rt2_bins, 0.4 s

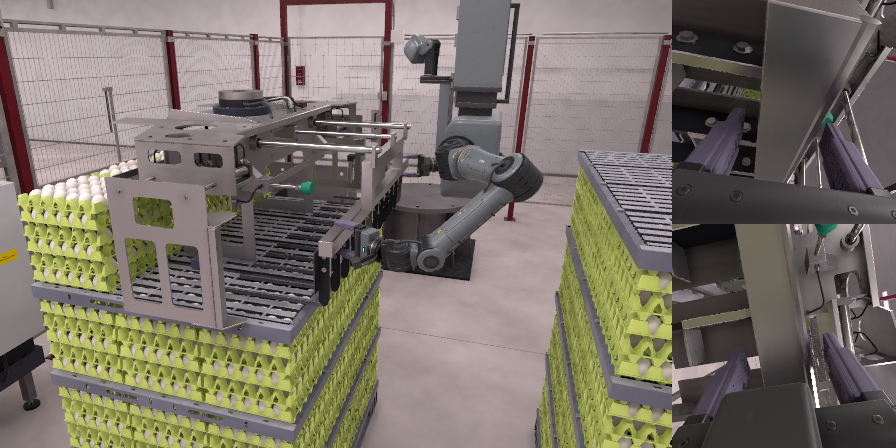R 326 -506 1367, 91 41 0, 0 0 100, 76. L 326 502 1368, 91 -41 0, 0 0 100, 75. Base. Camera -70 1787 1875, 29 -90 -33, -95 -30 0

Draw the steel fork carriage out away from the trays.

0 83 89 128 128 128 142 48 82 166 128 128 128 115 50 128 128 128
